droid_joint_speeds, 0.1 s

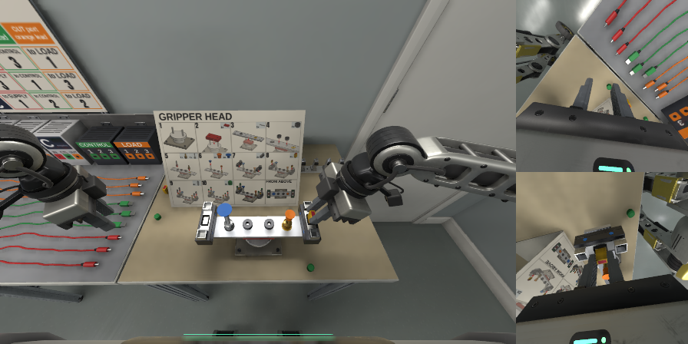R joints 69 60 -81 133 -97 72 160, 312 -133 988, -1 34 -94, -100 -1 1, 19. L joints 89 90 -99 130 -97 82 163, 301 350 990, 0 0 -100, 84 54 0, 34. Torso joints 490. Base. Head 0 49. Camera 118 0 1360, 66 0 -75, 0 -100 0

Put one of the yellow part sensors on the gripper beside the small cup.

[-0.04, 0.00, -0.02, -0.02, -0.04, -0.03, -0.02, 1.00, 0.00, 0.00, 0.00, 0.00, 0.00, 0.00, 0.00, 0.69, 0.000, 0.000, 0.000, 0.00, 0.00, 0.00]
